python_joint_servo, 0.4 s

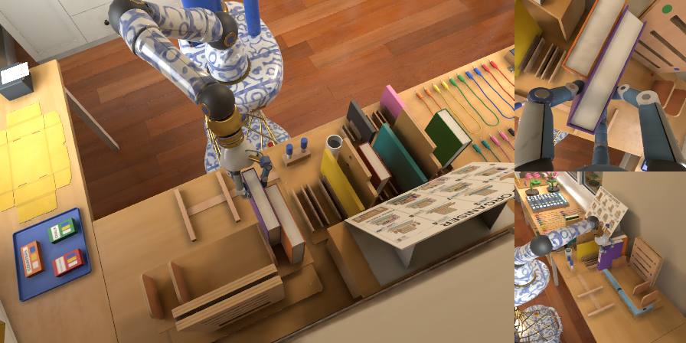R joints 73 47 89 101 119 -56 -62, 592 -121 323, 48 0 -88, 1 -100 0, 31, tips 0 -34 146, 14 11 143, -15 11 143. Torso joints 519. Base. Camera 929 -170 1129, -42 9 -90, 39 92 -9
arm.servo_j([1.281, 0.825, 1.552, 1.760, 2.073, -0.982, -1.080])
arm.gripper.move(0.031)
arm.move_thumb(0.000, -0.034, 0.146)
arm.move_index(0.014, 0.011, 0.143)
arm.move_middle(-0.015, 0.011, 0.143)
torso.move(0.519)
base.move(0.000, 0.000, 0.000)

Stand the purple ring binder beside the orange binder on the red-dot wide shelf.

arm.servo_j([1.298, 0.823, 1.552, 1.789, 2.056, -0.948, -1.062])
arm.gripper.move(0.016)
arm.move_thumb(0.000, -0.007, 0.134)
arm.move_index(0.015, -0.007, 0.137)
arm.move_middle(-0.018, -0.005, 0.140)
